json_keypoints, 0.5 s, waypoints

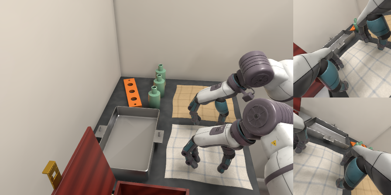R 605 -202 51, -1 1 -100, 99 -15 -1, 52, tips 21 22 153, 30 94 154, 6 94 154. L 582 -15 51, -1 0 -100, -99 14 1, 52, tips 21 -22 153, 30 -94 155, 6 -94 154. Base. Camera 590 493 622, 27 -78 -57, -95 -30 -3
{"right": {"points": [606.1, -202.5, 171.1, 569.0, -196.6, 51.6, 640.2, -207.1, 50.7], "thumb": [21.4, 21.7, 153.2], "index": [29.7, 93.9, 154.5], "middle": [5.9, 94.3, 154.3]}, "left": {"points": [583.2, -15.5, 171.1, 546.3, -10.0, 51.6, 617.4, -20.4, 50.7], "thumb": [21.5, -21.7, 153.3], "index": [29.7, -93.7, 154.7], "middle": [5.7, -94.2, 154.0]}, "base": [0.0, 0.0, 0.000]}

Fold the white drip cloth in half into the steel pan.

{"right": {"points": [606.9, -200.5, 137.9, 571.3, -195.7, 17.8, 643.0, -205.6, 17.9], "thumb": [21.6, 21.4, 153.2], "index": [29.7, 93.5, 155.0], "middle": [5.9, 94.5, 154.3]}, "left": {"points": [583.6, -13.6, 138.3, 548.2, -8.0, 18.2, 619.4, -18.9, 18.3], "thumb": [21.7, -21.5, 153.3], "index": [29.7, -94.5, 154.0], "middle": [5.0, -94.5, 154.5]}, "base": [-0.5, -0.5, -0.001]}
